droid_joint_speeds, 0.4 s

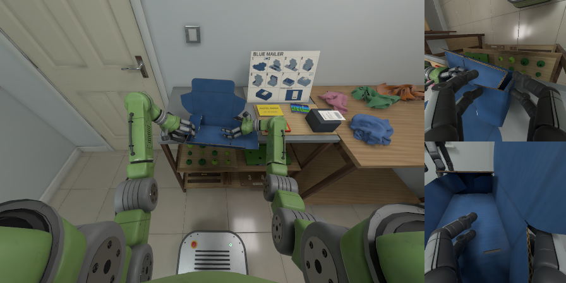R joints 11 22 22 56 102 -106 42, 655 -73 893, 29 89 -35, 96 -28 7, 61, tips 18 -39 147, 18 38 147, -18 46 146, -18 -46 147. L joints 8 -6 82 42 95 -145 -27, 544 122 942, 12 -55 -83, 7 83 -55, 59, tips 18 37 146, 18 -37 146, -18 -31 146, -18 37 146. Torso joints 622. Base. Camera 102 1 1462, 62 1 -79, 1 -100 0

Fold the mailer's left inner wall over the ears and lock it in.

[0.00, 0.00, 0.00, 0.00, 0.00, 0.00, 0.00, 0.53, 0.000, 0.000, 0.000, 0.000, 0.002, -0.002, 0.000, 0.000, 0.000, 0.000, 0.012, -0.003, 0.30, 0.06, -0.19, -0.18, 0.50, 0.23, -0.25, 0.53, 0.000, 0.000, 0.000, 0.000, 0.000, 0.000, 0.000, -0.011, 0.003, 0.000, 0.000, 0.000, 0.000, 0.000, 0.000, 0.000]
